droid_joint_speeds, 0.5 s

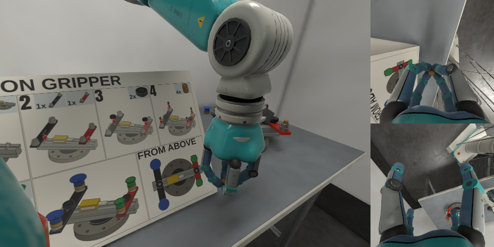R joints 95 66 -68 85 -75 105 132, 492 -310 360, 0 0 -100, 0 100 0, 126, tips 0 -73 123, 72 0 123, 0 72 123, -72 0 123. L joints 95 43 -104 124 -97 60 41, 325 122 89, 0 -1 -100, 52 -85 1, 7, tips 0 9 123, 11 0 123, 0 -11 122, -10 0 123. Torso joints 512. Base. Head 41 25. Camera 145 61 288, 68 60 -43, 66 -75 0

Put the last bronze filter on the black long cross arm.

[0.00, 0.00, 0.00, 0.00, 0.00, 0.00, 0.00, 0.00, 0.000, 0.000, 0.000, 0.000, 0.000, 0.000, 0.000, 0.000, 0.000, 0.000, 0.000, 0.000, 0.09, 0.15, 0.18, -0.59, 0.50, 0.21, -0.83, 1.00, 0.000, 0.000, 0.000, 0.000, 0.000, 0.000, 0.000, 0.000, 0.000, 0.000, 0.000, 0.000, 0.000, 0.000, 0.000, 0.000, 0.00, 0.00]
